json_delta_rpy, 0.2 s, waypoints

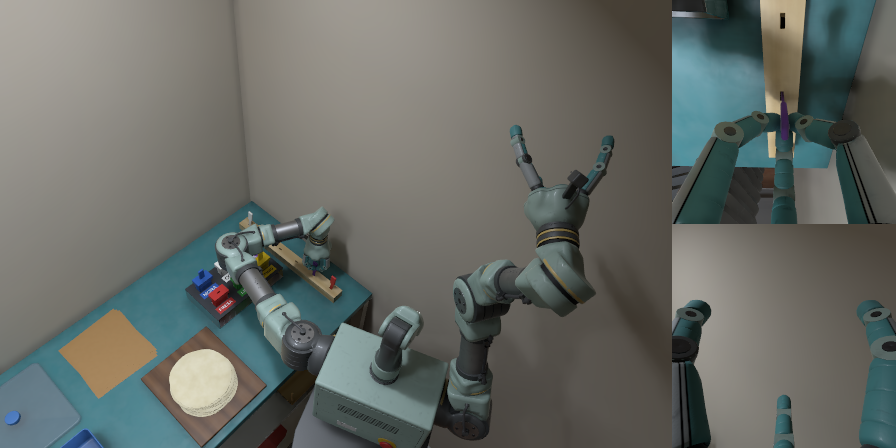R 230 -145 982, 96 21 18, 27 -86 -44, 142, tips 0 -82 147, 71 41 147, -71 41 147. L 451 339 93, 0 0 -100, 98 20 0, 3, tips 0 11 146, 8 -5 146, -7 -4 146. Base. Camera -511 -8 1533, 62 19 -76, 37 -93 7

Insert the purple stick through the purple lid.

{"right": {"index": {"index_x": -0.1, "index_y": 0.0, "index_z": 0.0}, "middle": {"middle_x": 0.1, "middle_y": 0.0, "middle_z": 0.0}}, "left": {"position": {"x": 0.3, "y": -0.2, "z": 14.5}, "grip": 0.00, "thumb": {"thumb_x": 0.0, "thumb_y": -10.7, "thumb_z": -5.8}, "index": {"index_x": -13.3, "index_y": 8.0, "index_z": -8.5}, "middle": {"middle_x": 11.1, "middle_y": 6.1, "middle_z": -7.4}}}
